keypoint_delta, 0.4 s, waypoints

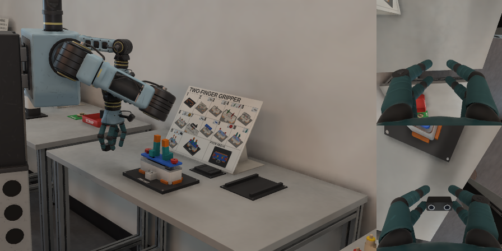R -262 500 1652, -1 100 1, -43 1 -90, 33, tips 18 -25 131, 19 25 131, -19 32 132, -19 -32 132. L -283 389 1957, -6 100 -3, -74 -6 -67, 25, tips 18 21 131, 19 -21 131, -19 -20 131, -19 21 131. Base. Camera 1422, 1 25 97, 100 -4 0

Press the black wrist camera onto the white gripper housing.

R546482443533501467469500527t500500500i500500500m500477495r500523495 L500500500497500497503500503i500500500m500500500r500500500 B500500500
